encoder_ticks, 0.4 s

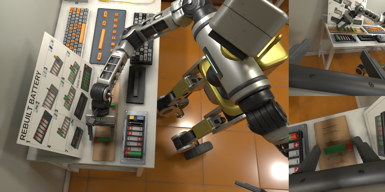R joints 46 19 -53 83 -120 62 -20, 531 12 41, 28 58 -77, 90 -43 0, 75. L joints -41 31 76 117 130 -93 121, 224 407 238, 63 -72 -29, -74 -67 4, 110. Torso joints 384. Base. Camera 499 264 1059, -18 -32 -93, -92 40 4
2573,2267,1440,2990,680,2748,1816,75,1576,2403,2909,3374,3522,992,3430,110,384,0,0,2048

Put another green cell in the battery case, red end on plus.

2566,2264,1437,2980,678,2735,1808,75,1576,2403,2909,3374,3522,992,3430,110,384,0,0,2048
